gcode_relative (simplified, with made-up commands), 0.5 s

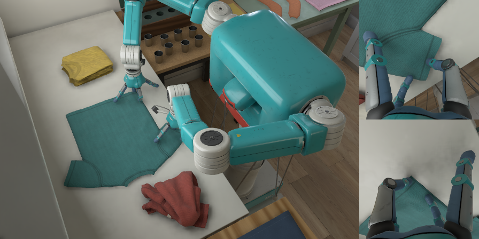R 376 -330 794, 0 0 -100, 0 100 0, 42, tips 0 -28 123, 93 0 112, 0 27 123, -93 0 112. L 313 -77 794, 0 0 -100, 1 -100 0, 42, tips 0 28 123, 92 0 112, 0 -28 123, -97 0 108. Base. Camera 644 559 1799, -29 -54 -79, -89 46 1

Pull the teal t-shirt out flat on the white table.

T1 G91 G1 X-0.3 Y4.8 Z0.2 A0.0 B0.0 C0.0 S26.7
T1 M100 (thumb) 0.0 8.0 -0.6
T1 M100 (middle) 0.0 -8.7 -0.3
T2 G91 G1 X-0.6 Y0.3 Z-1.3 A0.0 B0.0 C0.0 S24.9
T2 M100 (thumb) 0.0 -10.5 -0.1
T2 M100 (middle) 0.0 8.6 1.0
